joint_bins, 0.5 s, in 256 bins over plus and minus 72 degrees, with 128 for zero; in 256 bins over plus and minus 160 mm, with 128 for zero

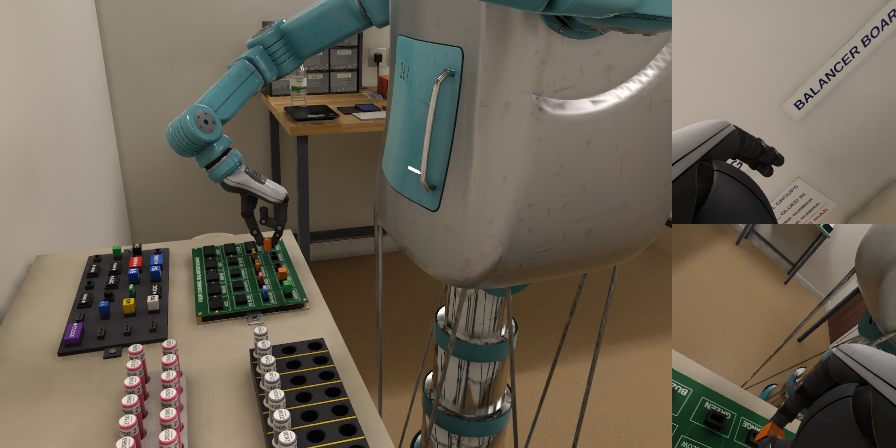R joints 59 47 -88 98 98 -87 -117, 287 -230 74, -1 0 -100, -97 25 1, 2, tips 15 34 124, 17 57 126, 7 45 63. L joints 99 -4 -56 72 48 -109 59, 517 -36 505, 0 0 -100, -100 0 0, 96, tips 15 12 123, 21 -106 124, 4 -106 125. Torso joints 444. Base. Camera 397 654 476, -23 -89 -39, -97 25 0

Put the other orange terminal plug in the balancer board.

126 121 123 128 119 125 119 0 128 128 128 128 128 128 128 128 128 128 128 128 128 128 128 128 255 128 128 128 128 128 128 128 128 128 128 128 128 128
